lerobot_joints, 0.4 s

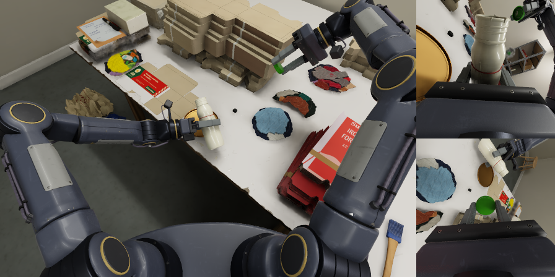R joints 17 47 5 47 21 91 -13, 604 -248 997, 0 71 -71, 1 71 71, 43. L joints 29 70 33 99 66 39 81, 502 -42 844, 20 -98 -9, -49 -18 86, 56. Torso joints 461. Camera 44 -3 1462, 54 -2 -84, -4 -100 0
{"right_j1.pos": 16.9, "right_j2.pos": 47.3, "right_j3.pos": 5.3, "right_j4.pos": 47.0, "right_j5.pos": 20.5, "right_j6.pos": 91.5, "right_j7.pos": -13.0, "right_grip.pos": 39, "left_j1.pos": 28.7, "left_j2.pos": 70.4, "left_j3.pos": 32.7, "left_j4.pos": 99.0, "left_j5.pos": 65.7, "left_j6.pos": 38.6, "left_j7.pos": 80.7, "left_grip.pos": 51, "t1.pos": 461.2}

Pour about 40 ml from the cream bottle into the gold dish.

{"right_j1.pos": 16.9, "right_j2.pos": 47.3, "right_j3.pos": 5.3, "right_j4.pos": 47.1, "right_j5.pos": 20.5, "right_j6.pos": 91.5, "right_j7.pos": -13.0, "right_grip.pos": 34, "left_j1.pos": 27.9, "left_j2.pos": 71.1, "left_j3.pos": 31.0, "left_j4.pos": 98.3, "left_j5.pos": 66.1, "left_j6.pos": 41.3, "left_j7.pos": 88.2, "left_grip.pos": 46, "t1.pos": 461.4}
